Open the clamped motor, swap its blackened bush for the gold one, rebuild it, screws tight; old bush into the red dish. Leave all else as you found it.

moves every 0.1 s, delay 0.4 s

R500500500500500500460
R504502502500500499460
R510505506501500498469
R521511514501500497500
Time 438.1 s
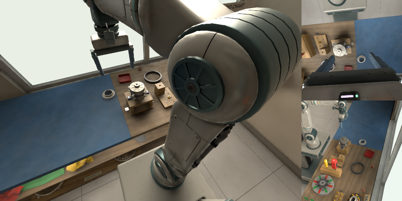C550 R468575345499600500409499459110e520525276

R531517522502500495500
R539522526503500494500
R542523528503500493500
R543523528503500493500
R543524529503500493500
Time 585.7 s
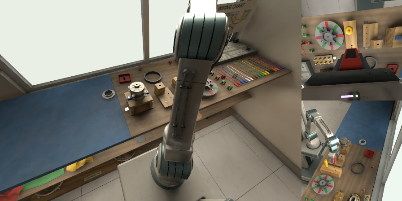C550 R551591396502600497408500460042e526534315

R499505501
R498512501
R498517501
R499518501
R499521501
R499525500
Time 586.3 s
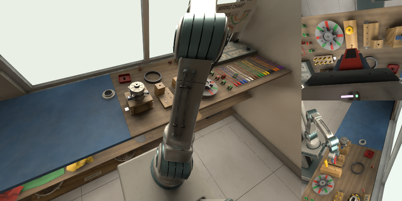C550 R551593397502600497408500460042e526534315

R499529499
R500530500
R500525500
R499515500
R499506500
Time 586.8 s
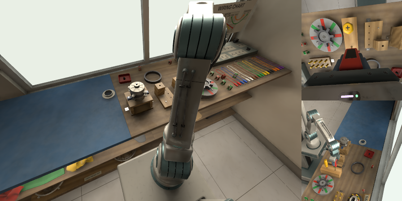C550 R550608397503600497408501460042e526535316

hold
hold
R499502500500499501524
hold
R499502500500500501500
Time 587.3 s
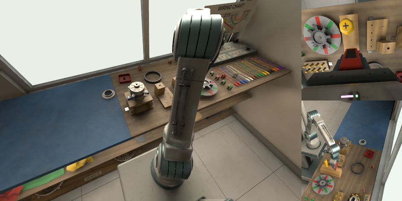C550 R551613397503600496408501460042e526535318

hold
hold
hold
R501492500
R501482500
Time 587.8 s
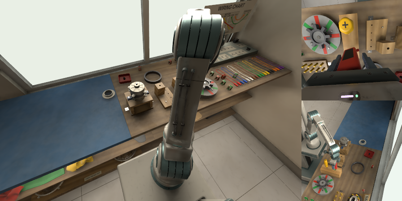C550 R550613397502600496408500460066e526535318

R500468500
R500458500
R500457500
R500462499
R499463496
R497460491501500500500
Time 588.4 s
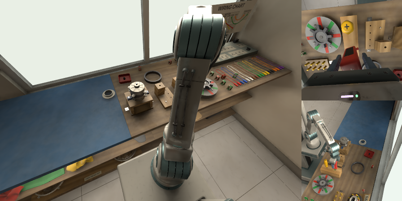C550 R550604397502600497409500460066e526534316

R496462484502500501500
R495468479502500502504
R496478481
R497486488501500501500
R498494495
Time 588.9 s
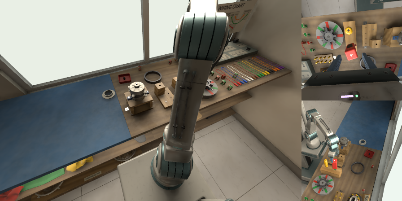C550 R550583394502600498409501459066e525532311

hold
hold
hold
hold
hold
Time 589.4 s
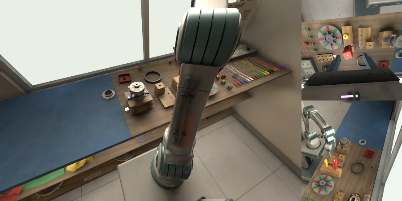C550 R548575387500600500409500459070e525530305

hold
hold
hold
hold
hold
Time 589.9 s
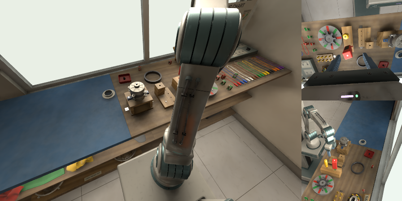C550 R548575387500600500409500459070e525530305

hold
hold
hold
hold
hold
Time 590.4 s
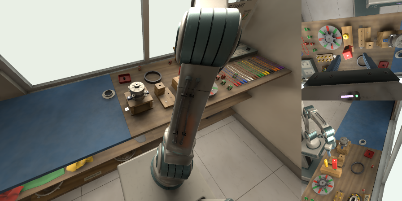C550 R548575388500600500409500459070e525530305

done
